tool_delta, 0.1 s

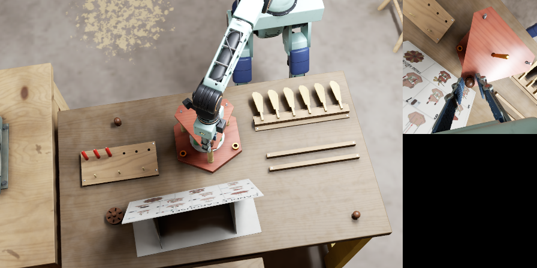R -37 1565 710, -1 100 -1, 41 1 91, 35. Base. Camera 1747, -4 90 43, 100 4 0

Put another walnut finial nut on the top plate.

R500500494500500499500 B500500500
